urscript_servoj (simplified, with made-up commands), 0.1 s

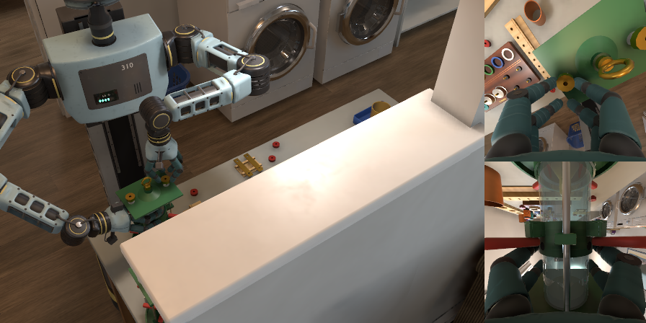R joints 79 49 -113 96 -5 46 -26, 414 -31 155, -16 95 -27, -99 -17 0, 67, tips 19 -41 130, 19 43 131, -19 39 131, -19 -37 131. L joints 95 27 -87 111 -84 93 -28, 386 34 241, -1 0 -100, -39 -92 0, 19, tips 18 18 131, 19 -18 131, -19 -11 129, -19 11 129. Torso joints 712. Base. Camera 1428 -198 1343, -64 29 -71, 42 91 -2
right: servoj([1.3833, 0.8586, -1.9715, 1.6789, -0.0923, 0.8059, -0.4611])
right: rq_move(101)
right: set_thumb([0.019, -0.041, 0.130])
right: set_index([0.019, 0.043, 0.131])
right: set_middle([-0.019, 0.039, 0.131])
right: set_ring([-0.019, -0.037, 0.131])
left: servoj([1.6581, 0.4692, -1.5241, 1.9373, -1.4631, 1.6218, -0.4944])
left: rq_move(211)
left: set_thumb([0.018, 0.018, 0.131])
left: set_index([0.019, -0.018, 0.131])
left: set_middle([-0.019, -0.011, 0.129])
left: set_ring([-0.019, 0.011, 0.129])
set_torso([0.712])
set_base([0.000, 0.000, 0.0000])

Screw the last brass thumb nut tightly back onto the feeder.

right: servoj([1.3820, 0.8589, -1.9703, 1.6789, -0.0910, 0.8074, -0.4629])
right: rq_move(135)
right: set_thumb([0.019, -0.009, 0.123])
right: set_index([0.026, -0.007, 0.114])
right: set_middle([-0.012, -0.008, 0.113])
right: set_ring([-0.012, 0.008, 0.114])
left: servoj([1.6363, 0.4961, -1.5037, 1.9375, -1.4823, 1.6367, -1.1029])
left: rq_move(247)
left: set_thumb([0.018, 0.005, 0.125])
left: set_index([0.019, 0.004, 0.122])
left: set_middle([-0.019, 0.003, 0.122])
left: set_ring([-0.019, -0.004, 0.122])
set_base([0.000, 0.000, -0.0002])
